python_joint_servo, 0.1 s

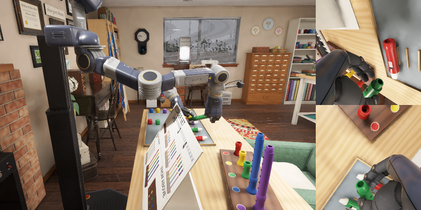R joints 38 75 -62 37 73 -91 104, 640 -328 169, 23 75 -62, -20 -59 -78, 18, tips 15 28 124, 23 60 125, 6 61 125, -9 40 60, -21 40 54. L joints -14 65 -76 54 56 -41 -89, 563 -242 130, 82 -25 -51, 52 70 49, 32, tips 15 -23 124, 24 -70 125, 6 -70 126, -10 -42 58, -22 -40 53. Torso joints 676. Base. Camera 128 -1125 496, 26 92 -29, 96 -27 -1
right.servo_j([0.657, 1.310, -1.087, 0.647, 1.282, -1.589, 1.807])
right.gripper.move(0.018)
right.move_thumb(0.015, 0.028, 0.124)
right.move_index(0.023, 0.060, 0.125)
right.move_middle(0.006, 0.061, 0.125)
right.move_ring(-0.009, 0.040, 0.060)
right.move_little(-0.021, 0.040, 0.054)
left.servo_j([-0.248, 1.136, -1.331, 0.944, 0.977, -0.708, -1.552])
left.gripper.move(0.032)
left.move_thumb(0.015, -0.023, 0.124)
left.move_index(0.024, -0.070, 0.125)
left.move_middle(0.006, -0.070, 0.126)
left.move_ring(-0.010, -0.042, 0.058)
left.move_little(-0.022, -0.040, 0.053)
torso.move(0.676)
base.move(0.000, 0.000, 0.000)

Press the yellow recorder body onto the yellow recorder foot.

right.servo_j([0.669, 1.354, -1.120, 0.617, 1.282, -1.570, 1.782])
right.gripper.move(0.003)
right.move_thumb(0.017, 0.049, 0.118)
right.move_index(0.022, 0.051, 0.122)
right.move_middle(0.006, 0.050, 0.121)
right.move_ring(-0.009, 0.040, 0.059)
right.move_little(-0.021, 0.040, 0.052)
left.servo_j([-0.146, 1.089, -1.358, 1.089, 0.911, -0.737, -1.492])
left.gripper.move(0.036)
left.move_thumb(0.015, -0.021, 0.124)
left.move_index(0.024, -0.072, 0.125)
left.move_middle(0.006, -0.072, 0.125)
left.move_ring(-0.010, -0.040, 0.064)
left.move_little(-0.021, -0.039, 0.058)
